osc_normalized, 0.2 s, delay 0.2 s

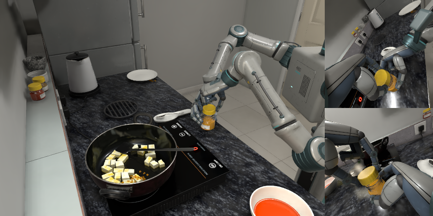R 539 110 79, -24 84 -48, 97 26 -3, 47, tips 14 15 123, 24 76 123, 6 77 123, -8 29 64, -17 31 56. L 535 115 138, 0 0 -100, -94 34 0, 42, tips 16 -19 122, 24 -76 123, 8 -76 124, -7 -29 64, -17 -31 56. Camera 720 883 592, 0 -86 -50, -100 2 -3

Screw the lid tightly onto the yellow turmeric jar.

[0.000, 0.000, 0.000, 0.000, 0.000, 0.000, 0.31, 0.000, 0.000, 0.000, 0.000, 0.000, 0.000, 0.000, 0.000, 0.000, 0.000, 0.000, 0.000, 0.000, 0.000, 0.000, 0.002, 0.001, -0.038, 0.000, 0.000, 0.000, 0.41, 0.000, 0.000, 0.000, 0.000, 0.000, 0.000, 0.000, 0.000, 0.000, 0.000, 0.000, 0.000, 0.000, 0.000, 0.000]
